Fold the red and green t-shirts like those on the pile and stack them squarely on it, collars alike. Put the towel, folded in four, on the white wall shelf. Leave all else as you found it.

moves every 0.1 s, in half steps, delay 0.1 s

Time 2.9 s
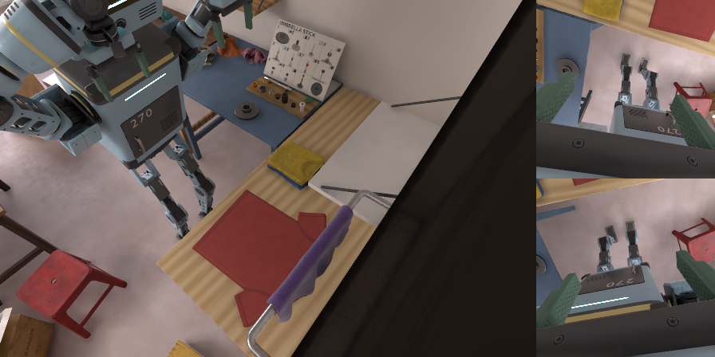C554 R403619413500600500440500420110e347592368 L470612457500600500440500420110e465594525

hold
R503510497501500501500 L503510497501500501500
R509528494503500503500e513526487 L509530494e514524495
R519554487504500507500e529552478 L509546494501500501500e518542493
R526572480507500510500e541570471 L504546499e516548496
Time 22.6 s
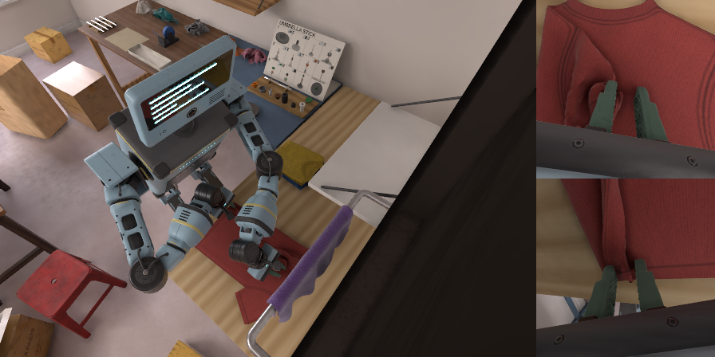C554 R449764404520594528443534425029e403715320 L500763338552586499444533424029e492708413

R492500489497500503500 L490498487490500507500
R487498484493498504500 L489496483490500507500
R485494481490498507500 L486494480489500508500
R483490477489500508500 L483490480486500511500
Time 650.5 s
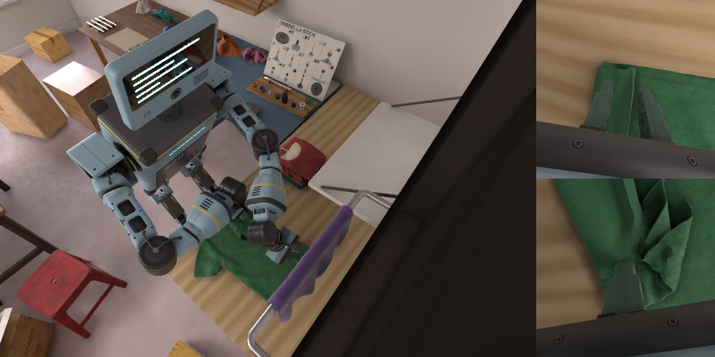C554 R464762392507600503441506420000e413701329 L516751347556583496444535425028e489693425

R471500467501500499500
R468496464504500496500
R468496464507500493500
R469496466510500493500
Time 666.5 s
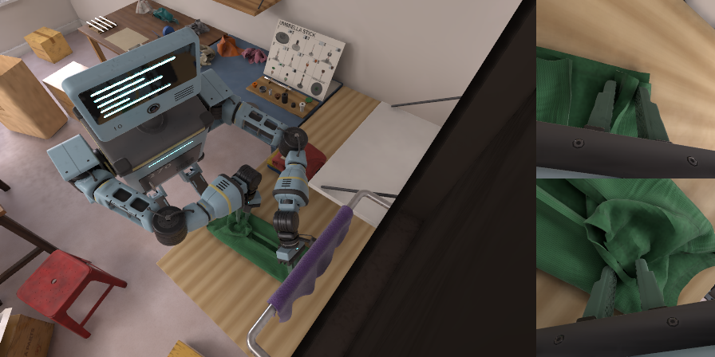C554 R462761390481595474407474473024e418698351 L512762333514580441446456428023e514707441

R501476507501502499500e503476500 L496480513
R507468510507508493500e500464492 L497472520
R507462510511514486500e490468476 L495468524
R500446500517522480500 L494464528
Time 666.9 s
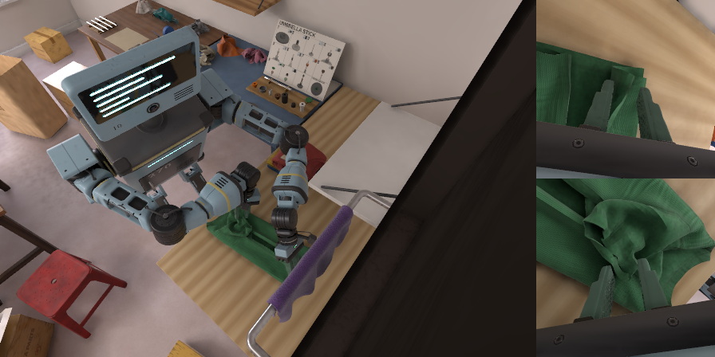C554 R463756391482596476406476475028e418693350 L511758335514579441446456428028e515705443

R494436491517524480500 L494458528
R494456491511516489500 L496472518
R499486499
hold
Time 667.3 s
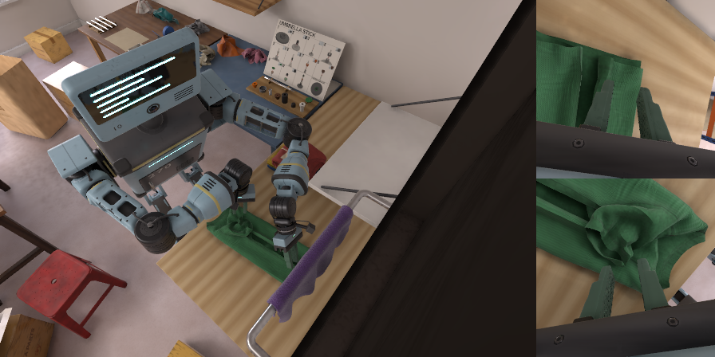C554 R462745390492599489401490487028e412689341 L510751340514579441446456428028e518702448

hold
B500500501
B500504511
B499510529
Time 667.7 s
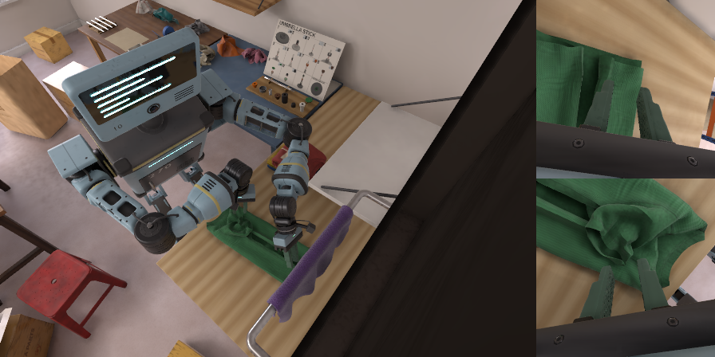C554 R462745390491599489401490487028e413689341 L510751340514580441446456428028e518702449

B498515545
L503500506499500501500 B497517552
B498516548
B499512535
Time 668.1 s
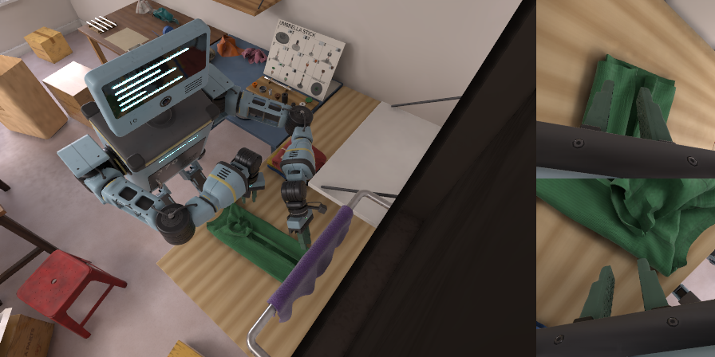C554 R472745405493599488403490476028e428689350 L525751361521579443455456422028e520702469

B500505515
R499500496
hold
hold
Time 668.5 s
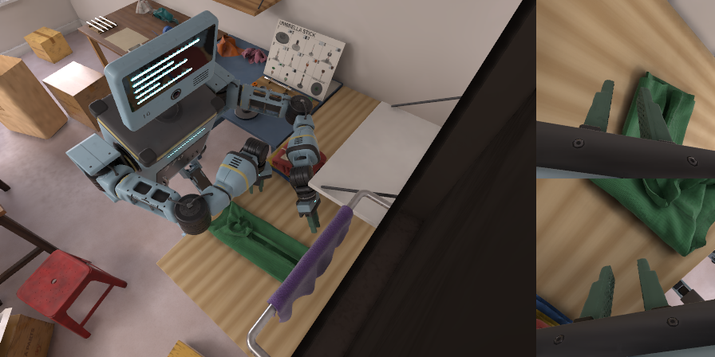C554 R476745413493599488405490470028e436689355 L532751372524579444460456420028e520702480

hold
hold
hold
hold
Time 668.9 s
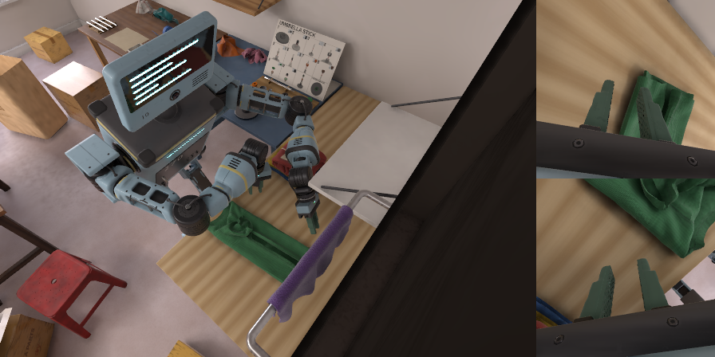C554 R476745412493599488405490470028e436689355 L532751372524579444460456420028e520702480

R479492481504510496512 L479484515503492511512
R458484460510520493500 L459468529503484523500
R450482451511522492500 L449462533504482527500
R450486454511522492500 L446468533504482527500
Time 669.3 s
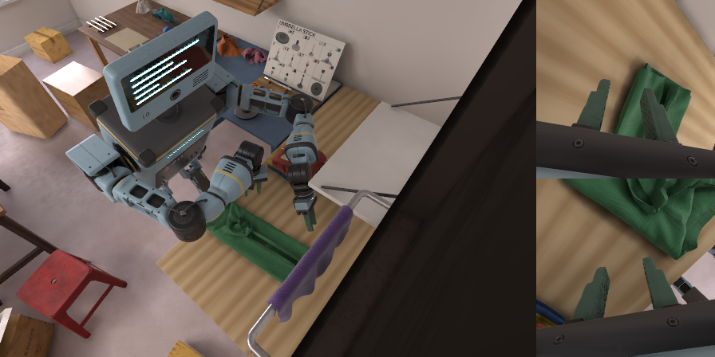C554 R472743408495600492403494477040e432689348 L528748375521582446468454417040e521701482

R454488458513524493500 L447472535502482528500
R455490463511524494520 L446476533502482528520
R458494466510522493500 L446482533505482528500
R459498467510522493500 L444490532505482528500
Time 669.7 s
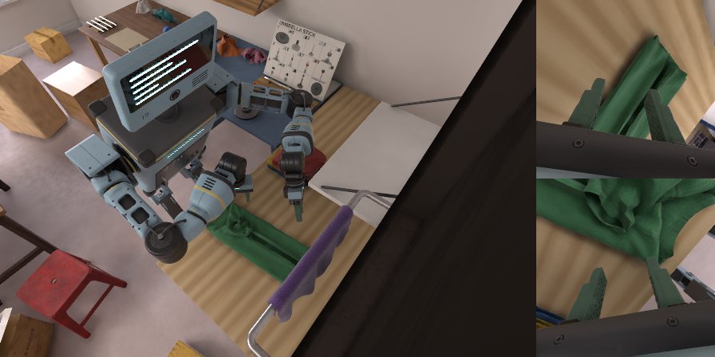C554 R463741400500600500400500491047e420691333 L518742381512586450487451414047e522699486

R462500470511520494500 L444496532507478524500
R465502473510518496500 L442500532508476520500
R465502473509518497500 L439500526508476520500e501496501
R465504476509518497500 L437502525508476520500
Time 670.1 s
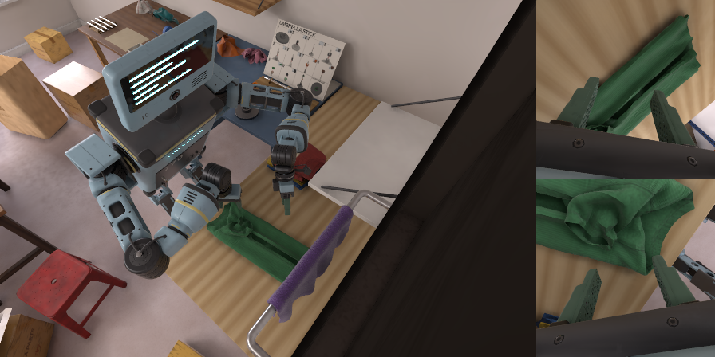C554 R453740392506599508401505509060e408693323 L504740390502590456512456411060e522700488

R466506477509518497500 L436502523510474518500
R468508478509518497500 L433502523510474518500
R469510480509518497500 L432502522508476520500
R469510483509518497500 L432504522508476520500
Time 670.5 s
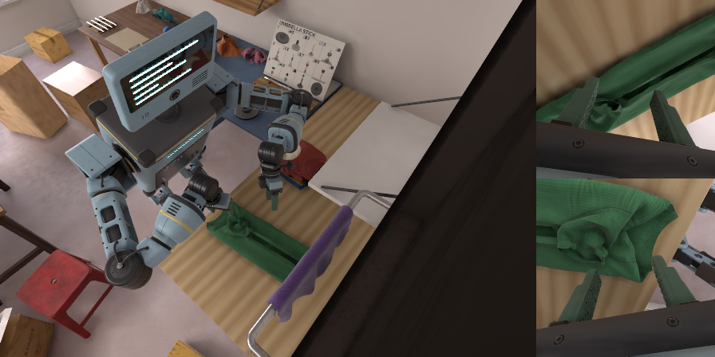C554 R446741387510599514403506523060e396696317 L490740395497592462535465413060e521700487

R470510484509516497500 L432504525510474518500
R472510486509516497500 L433504526510474518500
R472514488508520500500 L432510527510474518500
R470518490508522500500 L430516529511474517500e495514480
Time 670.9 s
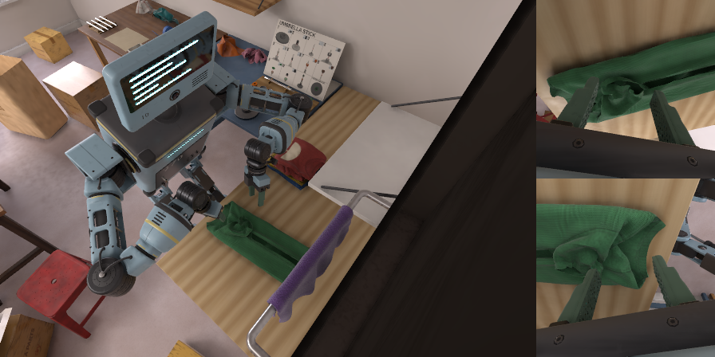C554 R439743384514597519407507536060e384699313 L475741400491594467555477420060e521703483

R469524491508522500500 L432526530513474516500
R469528494508522503500 L432534530511474517500
R472532497508522503500 L432544533511474517500
R475530497508522500500e453510498 L435544533511474514500
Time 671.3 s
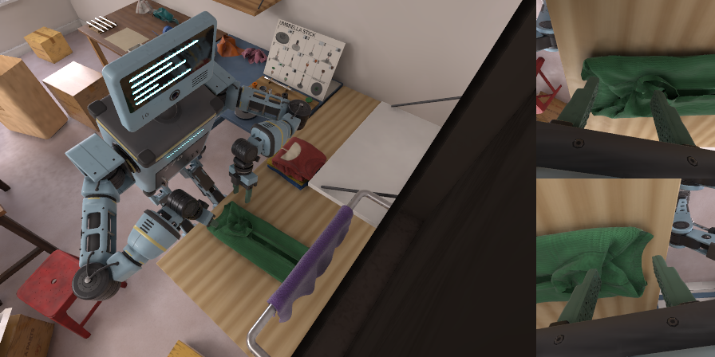C554 R433748382517596523414503551060e373702311 L460746407485595472572492431060e519708479

R483520497506514500500 L459528521507484507500
L486508505
hold
hold
